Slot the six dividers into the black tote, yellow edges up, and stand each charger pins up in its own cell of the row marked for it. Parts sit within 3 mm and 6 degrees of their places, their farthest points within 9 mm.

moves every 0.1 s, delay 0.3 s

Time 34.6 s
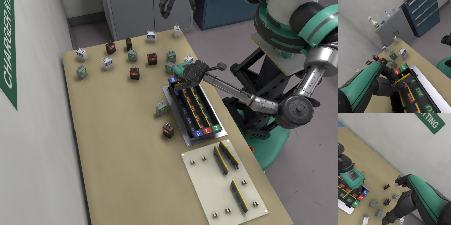C554 R513651480500600500408500462096t515488623i521606624m504606625r487607622l472604602e530634570 L521713446497600509529509405000t515459624i524446625m506446625r490457556l478458551e601678382

L500508500
L500504500
Lm500507497
hold
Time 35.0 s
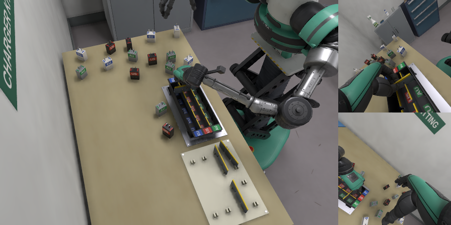C554 R513651480500600500408500462096t515488623i521606624m504606625r487607622l472604602e530634570 L521716446497600509529509405000t515459624i524446625m506446625r490457556l478458551e601680383

L500502499t502483493i497510496m500508496
L500508499t502480492i497511496m499509496
L500515500
L499517500
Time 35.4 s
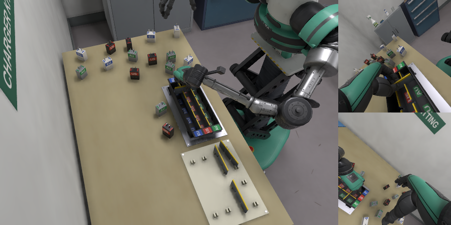C554 R513651480500600500408500462096t515488623i521606624m504606625r487607622l472604602e530634570 L521717446497600509529509405000t515459624i524446625m506446625r490457556l478458551e601680383

L500515500i498511495m499509495
L500513500
L500510500t501485495i499508497m500507497
Lt501495498i500502499m500502499
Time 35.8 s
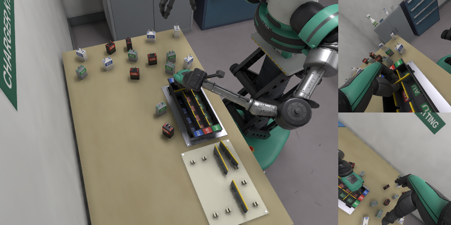C554 R513651480500600500408500462096t515488623i521606624m504606625r487607622l472604602e530634570 L521722446497600509529509405000t515459624i523446625m506446625r490457556l478458551e602682384

Lt500501500i500499501m500499501
L500505500t500501500i499498500m500498500
L500499500t500501500i499498500m500498500
Lt500502500i500498500m500498500
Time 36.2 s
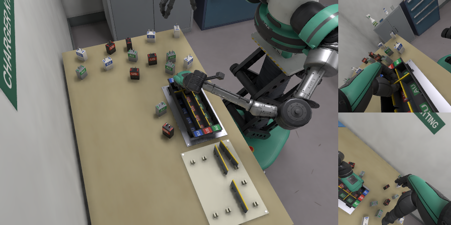C554 R513651480500600499408500462096t515488623i521606624m504606625r487607622l472604602e530634570 L521724446497600509530509405000t515460625i524446625m506446625r490457556l478458551e602683384

L501497500t500506500i500495500m500495500r500501501l500501501
Lt500506500m500495500r500503503
Li501497500r500502506l500501504
hold
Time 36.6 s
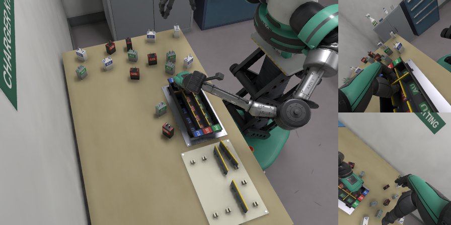C554 R513651480500600500408500462096t515488623i521606624m504606625r487607622l472604602e530634570 L521725446497600509530509405003t515462625i523443626m506444625r490457556l478458551e602683384

L500492500r500500503l501501506
L500479500r500500502l501501504e497489496
L504476489500495500500r500500502l500500503
L511483471500488500500r500500502l500500502
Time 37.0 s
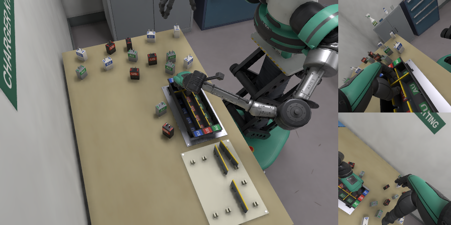C554 R513651480500600500408500462096t515488623i521606624m504606625r487607622l472604602e530634570 L521724446497600509530509405014t515467625i524439626m506439625r490460561l478460555e602683384

L516491457500483500500r500500502
L517495453500482500500r500500502
L517498453500482500500r500500502
L517500454500481500500
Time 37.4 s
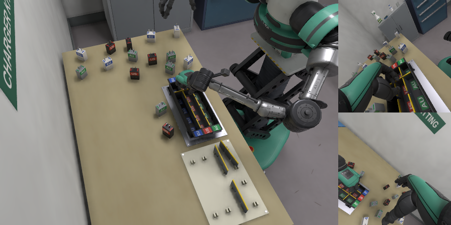C554 R513652480500600499408500462096t515488623i521606624m504606625r487607622l472604602e530634570 L523716438496600508540509409014t515467625i524439626m506439625r490460564l478461559e607679379

L517501454500481499500
L517501454500482499500e538482490
L517501454500482500500
L517500454500482500500
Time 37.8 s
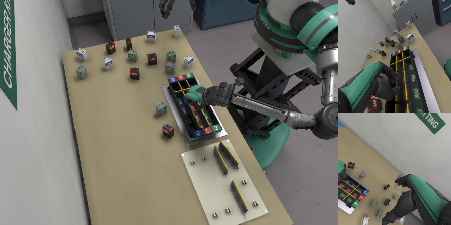C554 R513651480500600499408500462096t515488623i521606624m504606625r487607622l472604602e530634570 L531715417494600507564510424014t515467625i524439626m506439625r490460566l478461559e625675371

L517501454500482500500
L517501454499482500500
L517501454499482499500
L517501453500482499500
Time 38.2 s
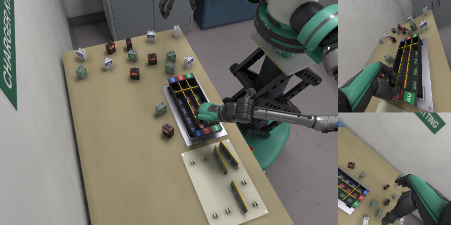C554 R513651480500600499408500462096t515488623i521606624m504606625r487607622l472604602e530634570 L537716400492600506581510442014t515467625i524439626m506439625r490460566l478461559e641667368

L517500453500481500500
L517501454499481500500
L517501454499482500500
L517501454500482500500
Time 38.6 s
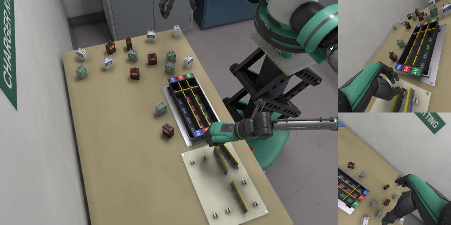C554 R513651480500600499408500462096t515488623i521606624m504606625r487607622l472604602e530634570 L544716379492600503593509466014t515467625i524439626m506439625r490460566l478461559e653660368

L517500453500482500500
L517501454499482500500
L516501455499481500500
L515501456499481500500
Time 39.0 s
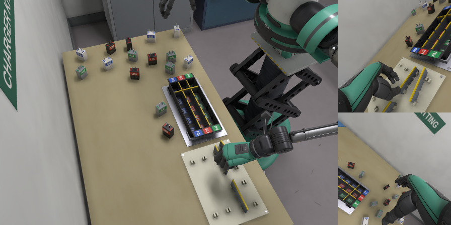C554 R513651480500600499408500462096t515488623i521606624m504606625r487607622l472604602e530634570 L552716356491600501599509496014t515467625i524439626m506439625r490460566l478461559e660653369

L514500461499485499500
L512500469500489499500
L508500480500494500500
L503500492
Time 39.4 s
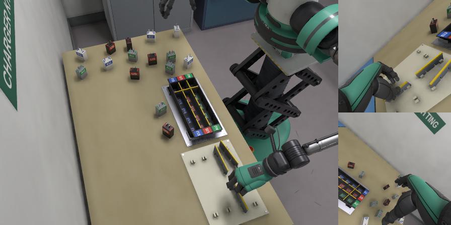C554 R513651480500600500408500462096t515488623i521606624m504606625r487607622l472604602e530634570 L558717339491600498597510521014t515467625i524439626m506439625r490460566l478461559e663650370

hold
hold
hold
L500500501
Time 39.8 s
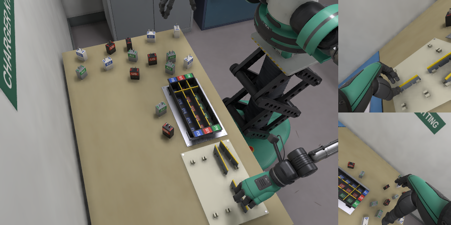C554 R513651480500600500408500462096t515488623i521606624m504606625r487607622l472604602e530634570 L562717330491600497595509531014t515467625i524439626m506439625r490460566l478461559e663649370

L498505506500499500500
L496510512
L496512510
L499513503t500496500i500504500m500503500
L500511500t500494500i500506500m500505500
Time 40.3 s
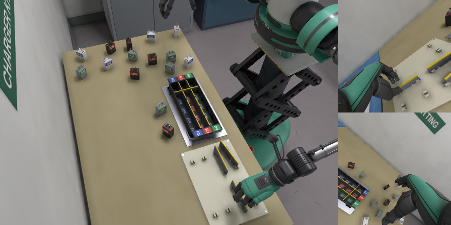C554 R513651480500600500408500462096t515488623i521606624m504606625r487607622l472604602e530634570 L561718331491600497595509531014t515467625i524439626m506439625r490460566l478461559e663650370

L501507500t500494500i500506500m500505500
Lt500494500i500506500m500505500
L500500500t500495500i500505500m500505500
Lt500499500i500502500m500505500
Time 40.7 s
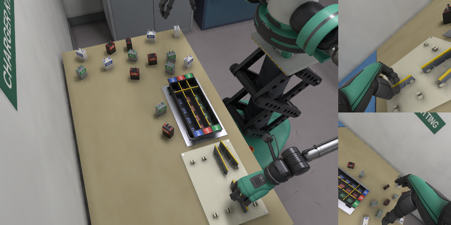C554 R513651480500600500408500462096t515488623i521606624m504606625r487607622l472604602e530634570 L560723333491600497595509531008t515464625i524442626m506441625r490460566l478461559e662651370

Lt501491497i498505498m500503498r500500499
Lt502483493i497508496m499505496r500500497l501500498
Lt502477490i497511495m499507495
Lm499508495r500500497l501499497
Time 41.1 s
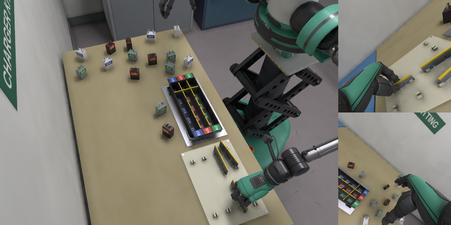C554 R513651480500600500408500462096t515488623i521606624m504606625r487607622l472604602e530634570 L560724333491600497594509531000t515462626i525446627m506446626r490460566l478461559e662651370

Lt503480492m500509496r500500497
L500498500r500500497l500500498
L500496500r500500497l500500498
L500493500
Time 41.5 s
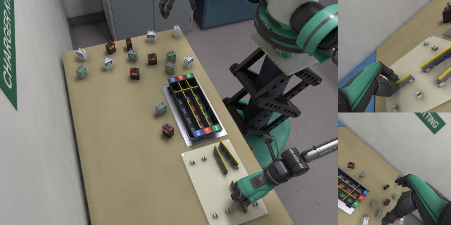C554 R513651480500600500408500462096t515488623i521606624m504606625r487607622l472604602e530634570 L560724333491600497594509531000t515459624i524447626m506446625r490460563l479460557e662651370

L500490500t502480492r500499497l500499498
L500489500
L500489501
L500488501m498509495r500499498l500499498
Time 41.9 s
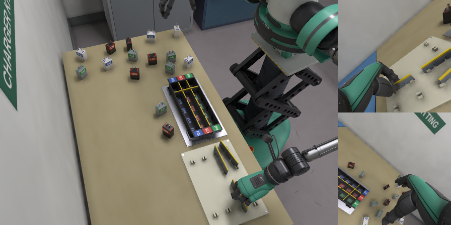C554 R513651480500600500408500462096t515488623i521606624m504606625r487607622l472604602e530634570 L560723333491600497594509531000t515459624i524447626m507446625r490460560l479460555e662651370

L500489500
L500493500
Lr499499499
hold
